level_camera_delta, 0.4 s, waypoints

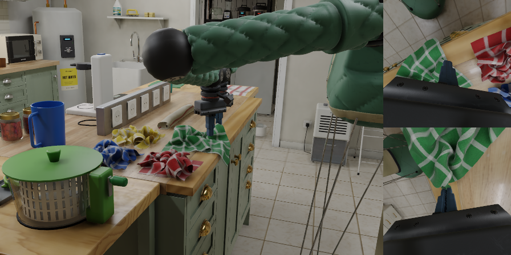R 125 426 1537, 3 100 -2, -95 4 32, 2. L 77 405 1317, 3 100 -2, -84 1 -55, 0. Base. Camera 1400, 1 28 96, 100 -2 0

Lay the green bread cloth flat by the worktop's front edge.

R499507501501500502498 L508508505502535501500 B500500500
